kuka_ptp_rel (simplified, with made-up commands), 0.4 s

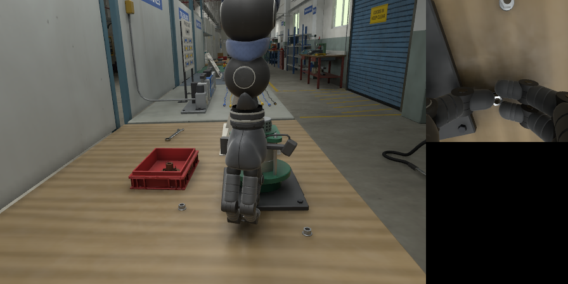R joints 24 108 -65 112 -47 2 98, 346 -787 17, 1 0 -100, 100 2 1, 2, tips 0 -14 159, 15 7 158, -15 14 161. Torso joints 744. Base. Camera 857 -640 329, -88 -37 -29, -37 93 -4

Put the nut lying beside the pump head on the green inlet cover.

PTP_REL {A1 0.41, A2 1.47, A3 1.10, A4 0.86, A5 -1.17, A6 1.14, A7 0.32}
GRIP(0.3)
